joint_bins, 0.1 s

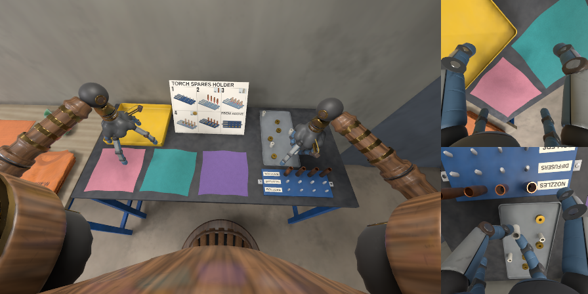R joints 79 58 -97 119 59 -100 -1, 537 -368 121, 0 0 -100, 75 66 0, 12, tips 0 -15 178, 116 0 177, 0 16 178, -116 0 177. L joints 84 67 -95 119 67 -97 125, 528 442 168, 0 0 -100, 0 -100 0, 195, tips 0 110 179, 110 0 179, 0 -110 179, -110 0 179. Torso joints 469. Base. Camera 103 3 848, 51 2 -86, 3 -100 0

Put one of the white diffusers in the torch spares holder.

128 131 128 132 131 127 121 0 128 128 128 128 128 128 128 128 128 128 128 128 128 128 128 128 128 128 128 255 128 128 128 128 128 128 128 128 128 128 128 128 128 128 128 128
